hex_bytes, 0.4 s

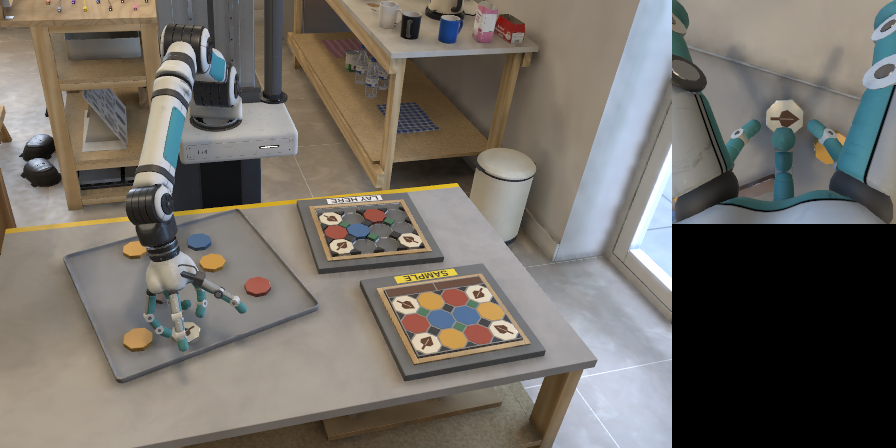R -239 923 942, 25 94 -23, -96 27 7, 104, tips 0 -119 127, 111 -36 130, 24 33 147, 12 -17 93, -39 -12 146. Base. Camera 969, 4 58 82, 100 -6 0

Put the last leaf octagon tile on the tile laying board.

7F981084B7FC80380D577800800800800800800800800800800800800800800800800800800
